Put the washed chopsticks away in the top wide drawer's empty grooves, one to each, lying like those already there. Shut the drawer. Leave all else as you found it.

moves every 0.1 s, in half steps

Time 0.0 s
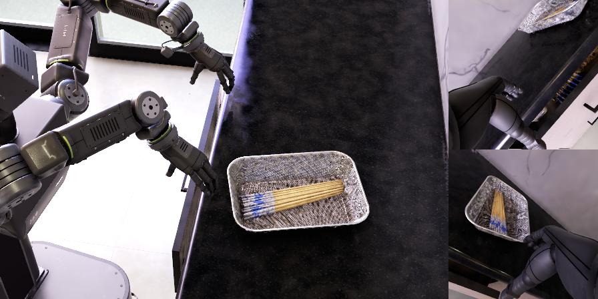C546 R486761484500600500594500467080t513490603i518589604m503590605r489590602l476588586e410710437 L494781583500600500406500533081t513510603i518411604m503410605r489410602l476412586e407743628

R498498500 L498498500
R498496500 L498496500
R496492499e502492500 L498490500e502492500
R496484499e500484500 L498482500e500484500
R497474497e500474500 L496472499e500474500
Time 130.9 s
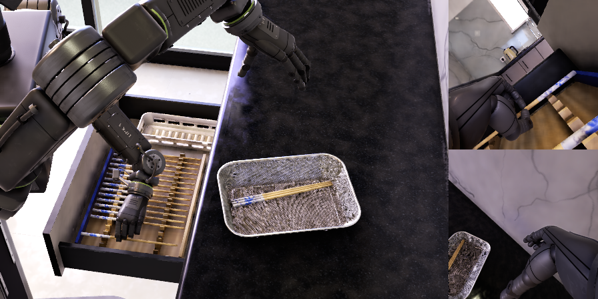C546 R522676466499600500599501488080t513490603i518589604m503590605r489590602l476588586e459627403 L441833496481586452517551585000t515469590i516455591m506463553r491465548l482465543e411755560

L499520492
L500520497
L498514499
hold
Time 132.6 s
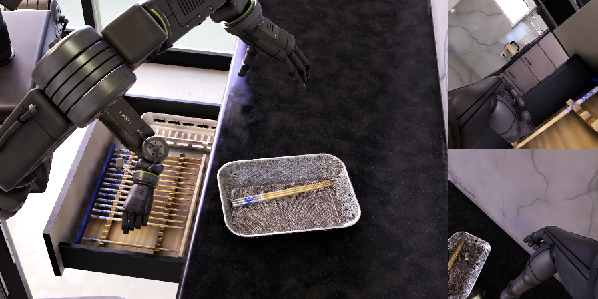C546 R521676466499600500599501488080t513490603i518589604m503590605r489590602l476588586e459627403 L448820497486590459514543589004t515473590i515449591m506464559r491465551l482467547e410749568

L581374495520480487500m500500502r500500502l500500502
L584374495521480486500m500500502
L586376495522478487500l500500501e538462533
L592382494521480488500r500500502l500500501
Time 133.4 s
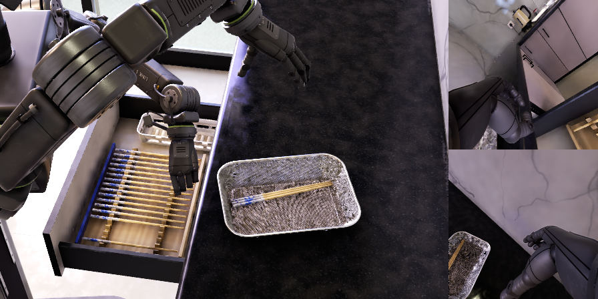C546 R522676466499600500599501488080t513490603i518589604m503590605r489590602l476588586e459627403 L480783496506598483497517599005t515473590i515449591m506464562r491466555l482467550e426738577

L629442494523480492500
L635460493523480492500
L640474492525480494500
L645484493525480494500
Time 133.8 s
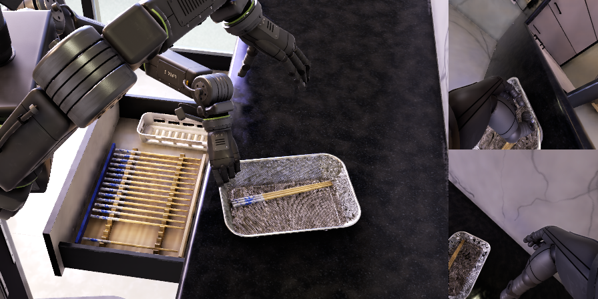C546 R522676466499600500599501488080t513490603i518589604m503590605r489590602l476588586e459627403 L504775496511599498486503599005t515473590i515449591m506464562r491466555l482467550e443739568

L642494494525480494500
L626516495522482494500
L604542495519486494500
L570562497514490495500
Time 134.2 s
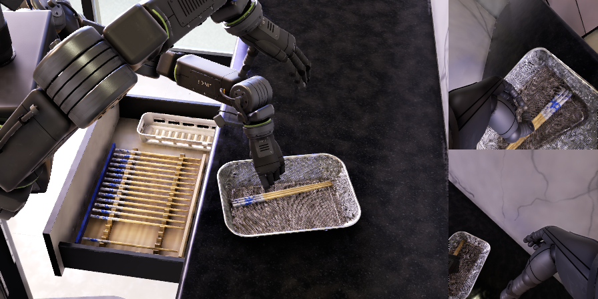C546 R522676466499600500599501488080t513490603i518589604m503590605r489590602l476588586e459627403 L527776496512598512475491596005t515473590i515449591m506464562r491466555l482467550e458736556

L540568497
L516550499
L502528501
L497510500501500498500
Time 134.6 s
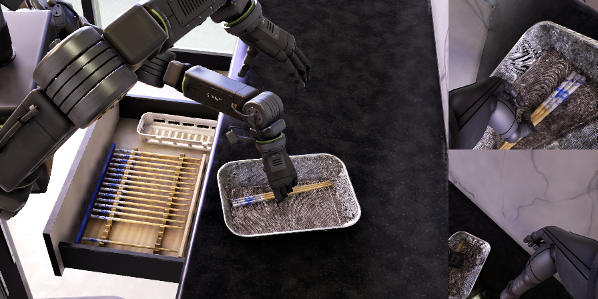C546 R522676466499600500599501488080t513490603i518589604m503590605r489590602l476588586e459627403 L532785495513598516473488596005t515473590i515449591m506464562r491466555l482467550e460738551

hold
hold
L502512487498502499500t500503500i500496500
L505522476497504498500t499509501i499491500
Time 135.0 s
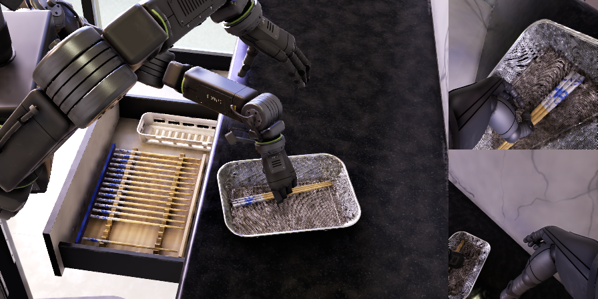C546 R522676466499600500599501488080t513490603i518589604m503590605r489590602l476588586e459627403 L532786495513598516473488596006t515474590i515448591m506464562r491466555l482467550e460738550

L505526476t499510501i499489500
L501520486500502500500t499509501i499492500
L499514494t499504500
L498510499
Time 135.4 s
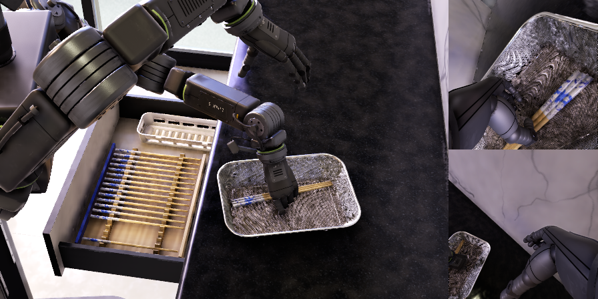C546 R522676466499600500599501488080t513490603i518589604m503590605r489590602l476588586e459627403 L533790492514598515474489596021t514484591i514437591m506464562r491466555l482467550e460739547

L498510499
L497508500
L497508500
Lt500501500
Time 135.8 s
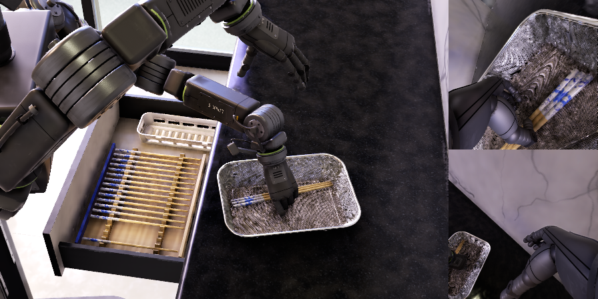C546 R521676466499600500599501488080t513490603i518589604m503590605r489590602l476588586e459627403 L533791492514598515474489596021t513484590i514437591m506464562r491466555l482467550e460739547

hold
Lt501501501
Li500499501
Lt500502501i500502501
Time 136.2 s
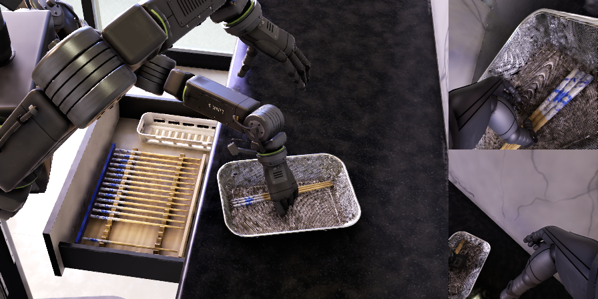C546 R521676466499600500599501488080t513490603i518589604m503590605r489590602l476588586e459627403 L533791492514598515474489596021t513484590i514438591m506464562r491466555l482467550e461739546

L502506501i501507501
L504506501t500500501i500505501
L507506500t500497500i500501500m500500499r500500499l500500499
L510506500498500499500t500495500i500499499m500500497r500500497l500500498
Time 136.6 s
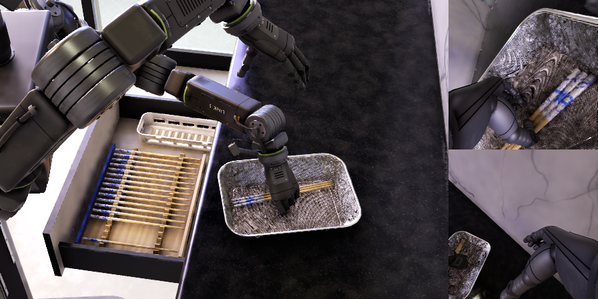C546 R521676466499600500599501488080t513490603i518589604m503590605r489590602l476588586e459627403 L534791492514598515474489596019t513484590i514443591m506464562r491466555l482467550e461739546

L510506500500500500500t500495500i500501499
L510506497502500501500t501495501m500500497l501500498
L510504497504500505500t501496501i500503500m500500497r500500498l501500498
L510504497501498508500r500500498
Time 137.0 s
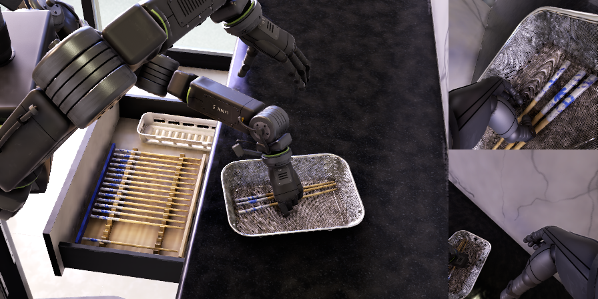C546 R522676466499600500599501488080t513490603i518589604m503590605r489590602l476588586e459627403 L536792491513598516475488596011t514478589i515445589m506464558r492466552l482467547e463738544

L507502500489498514500t501497500i500502501m500500497r500500498l500500498
L503500502478498519500r500500498l500500498
L499498502478498516500t500497500i500502501m500500498r500500498
Lt500497500i500502500m500499498r500499498l500499498
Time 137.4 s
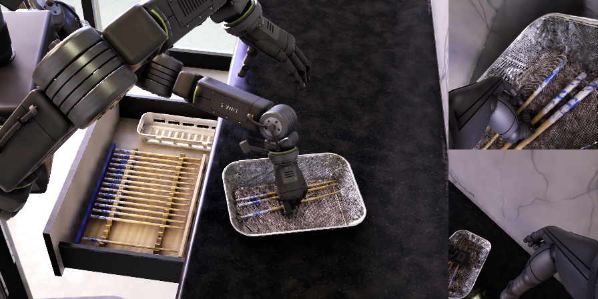C546 R522676466499600500599501488080t513490603i518589604m503590605r489590602l476588586e459627403 L537792491504600508474493596007t514474589i515447590m506464555r492467550l482467545e465737541

L497500500i500503500
Lt500497500i500503500r500499499
Lt501498500r500499499l500499499
Lt501498500i501502500
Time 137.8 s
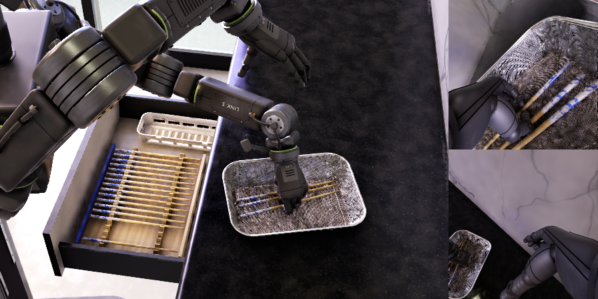C546 R521676466499600500599501488080t513490603i518589604m503590605r489590602l476588586e459627403 L537792491503600506474495596002t514471589i515450590m506463554r492465548l482466544e465737541

Lt500502502i499498502m500501504r500500503l500501503
Li500499501m500501509r500501508l501502506
L494500495496496502500t500498502i500504501r500501507l501502506
L490502490490488503500t500496501
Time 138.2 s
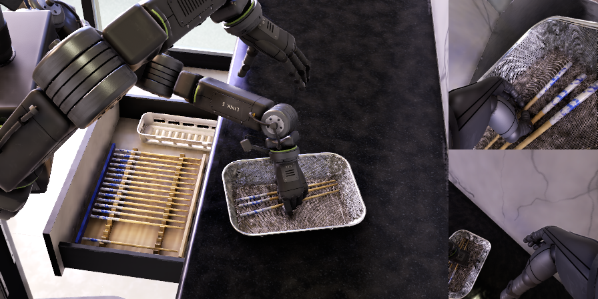C546 R522676466499600500599501488080t513490603i518589604m503590605r489590602l476588586e459627403 L537791491502600505474495596002t514471590i515450592m506464561r492466554l482467549e465737541

L488504489489486504500t500495500
Lt500496500i500505500
L492504497496496502500t501499499i500502499m500500499
L496504499t502497498i501504497m500500498r500500498l500500498
